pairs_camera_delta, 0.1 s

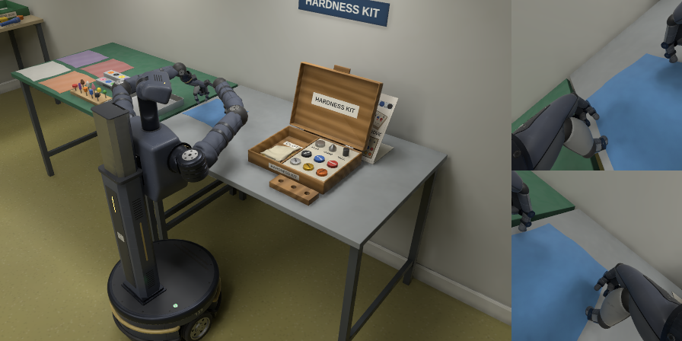R -130 -300 2449, -6 81 59, 59 -45 67, 20, tips 15 22 124, 15 71 126, 7 44 74, -10 40 66, -21 39 60. L -290 -381 2573, 7 87 49, -74 37 -55, 20, tips 15 -22 124, 15 -72 125, 6 -44 74, -10 -41 66, -21 -39 60. Base. Camera 1123, -1 -84 -55

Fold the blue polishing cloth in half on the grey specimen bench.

R: position x=+0 y=+4 z=+2 rotation rx=-0.1 ry=+0.3 rz=+0.2 grip=+1 thumb thumb_x=+0 thumb_y=+0 thumb_z=+0 index index_x=+0 index_y=+0 index_z=+0 middle middle_x=+0 middle_y=+0 middle_z=+0 ring ring_x=+0 ring_y=+0 ring_z=+0 little little_x=+0 little_y=+0 little_z=+0 | L: position x=+1 y=+4 z=+2 grip=-1 thumb thumb_x=+0 thumb_y=+0 thumb_z=+0 index index_x=+0 index_y=+0 index_z=+0 middle middle_x=+0 middle_y=+0 middle_z=+0 ring ring_x=+0 ring_y=+0 ring_z=+0 little little_x=+0 little_y=+0 little_z=+0 | base forward=+0 left=+0 turn_left=+0.0
